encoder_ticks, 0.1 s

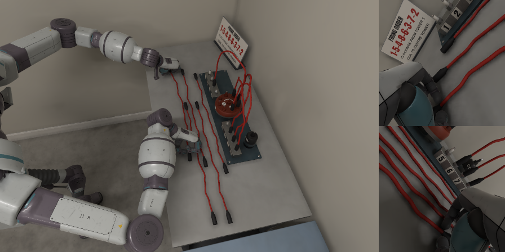R joints 84 40 -72 108 22 -108 69, 712 -222 803, -14 -38 -91, 93 -37 2, 6, tips 24 39 133, 26 77 135, 8 54 93. L joints 97 47 -82 92 32 -69 44, 857 316 803, 4 40 -92, -100 8 0, 6, tips 24 -39 133, 27 -76 135, 9 -54 93. Torso joints 416. Base. Camera 491 -655 1835, 24 47 -85, 89 -46 0
3006,2503,1233,3281,2293,819,2834,6,24,39,133,26,77,135,8,54,93,3146,2586,1111,3094,2410,1265,2543,6,24,-39,133,27,-76,135,9,-54,93,416,0,0,2048

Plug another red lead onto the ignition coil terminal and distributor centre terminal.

3005,2502,1232,3279,2296,820,2831,0,24,43,133,27,73,136,9,54,93,3146,2585,1110,3092,2411,1265,2541,0,24,-44,133,27,-72,136,9,-54,92,416,0,0,2048
